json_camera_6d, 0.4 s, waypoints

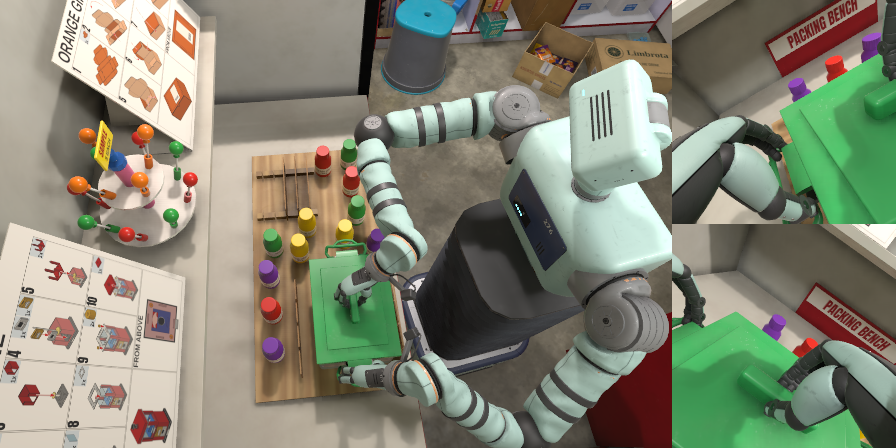R 40 179 970, 1 64 77, -99 9 -6, 12, tips 12 28 104, 14 52 105, 4 53 105. L 55 310 934, -7 16 98, 98 -18 10, 54, tips 13 -6 104, 18 -73 106, 3 -72 105. Base. Camera 1109, 1 -44 -90
{"right": {"position": [0.040, 0.179, 0.970], "rotation": [0.109, 0.760, -0.641, -0.994, 0.091, -0.061], "gripper": 0.012, "thumb": [0.012, 0.028, 0.104], "index": [0.014, 0.052, 0.105], "middle": [0.004, 0.053, 0.105]}, "left": {"position": [0.055, 0.310, 0.934], "rotation": [-0.196, -0.970, 0.146, 0.978, -0.182, 0.104], "gripper": 0.054, "thumb": [0.013, -0.006, 0.104], "index": [0.018, -0.073, 0.106], "middle": [0.003, -0.072, 0.105]}, "base": [0.000, 0.000, 0.000]}

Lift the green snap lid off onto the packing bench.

{"right": {"position": [0.040, 0.178, 0.970], "rotation": [0.108, 0.760, -0.641, -0.994, 0.090, -0.061], "gripper": 0.000, "thumb": [0.017, 0.059, 0.088], "index": [0.017, 0.032, 0.096], "middle": [0.004, 0.042, 0.100]}, "left": {"position": [0.055, 0.310, 0.934], "rotation": [-0.196, -0.970, 0.146, 0.978, -0.182, 0.104], "gripper": 0.047, "thumb": [0.013, -0.010, 0.104], "index": [0.018, -0.069, 0.106], "middle": [0.003, -0.069, 0.105]}, "base": [0.000, 0.000, 0.000]}
